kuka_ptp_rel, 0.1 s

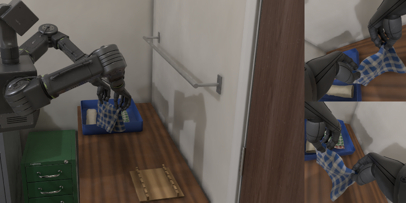R joints 115 13 -119 99 91 -42 63, 491 66 197, -22 5 -97, 86 47 -17, 2, tips 13 34 102, 17 48 104, 4 50 104, -10 46 102, -23 48 92. L joints 123 51 -127 130 69 -63 100, 450 167 197, -13 -18 -98, -96 -24 17, 3, tips 14 -33 102, 17 -47 104, 3 -51 105, -11 -45 102, -23 -47 92. Torso joints 700. Base. Camera -5 -1434 781, 38 86 -33, 92 -40 2

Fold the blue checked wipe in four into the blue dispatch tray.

R: PTP_REL {A1 0.37, A2 -1.45, A3 0.48, A4 0.38, A5 -1.15, A6 -1.72, A7 5.33}
R: GRIP(0.2)
L: PTP_REL {A1 -0.77, A2 2.58, A3 1.04, A4 -0.81, A5 1.41, A6 0.84, A7 -6.47}
L: GRIP(0.0)
SET_torso({t1 1.3})
